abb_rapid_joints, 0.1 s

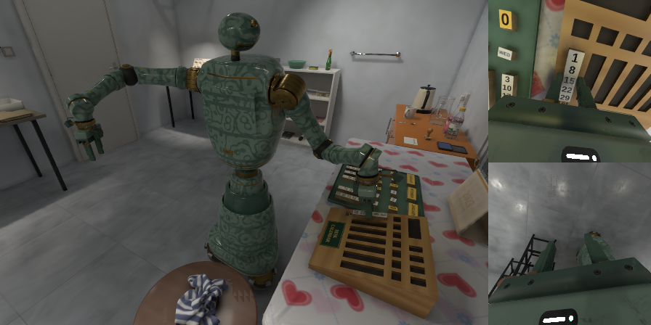R joints 110 58 -116 82 -107 88 -130, 531 -412 924, 0 0 -100, -81 -58 0, 55. L joints -22 19 63 119 76 -134 100, 133 609 823, -3 26 -97, 100 8 -1, 28. Torso joints 302. Base. Camera 899 615 1369, -72 -50 -48, -57 82 -1
T_ROB_R: MoveAbsJ [110.1,57.7,-116.4,82.3,-107.1,88.4,-129.7], vmax, fine, tool0;
T_ROB_R: g_MoveTo 55.5;
T_ROB_L: MoveAbsJ [-21.7,18.9,63.0,118.9,75.8,-133.7,100.1], vmax, fine, tool0;
T_ROB_L: g_MoveTo 27.9;
Set_torso [301.8];
Set_base [0.0,0.0,0.0];

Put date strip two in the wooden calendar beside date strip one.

T_ROB_R: MoveAbsJ [110.2,57.8,-116.4,82.4,-107.2,88.4,-129.7], vmax, fine, tool0;
T_ROB_L: MoveAbsJ [-24.7,19.1,66.1,122.6,84.2,-139.0,105.1], vmax, fine, tool0;
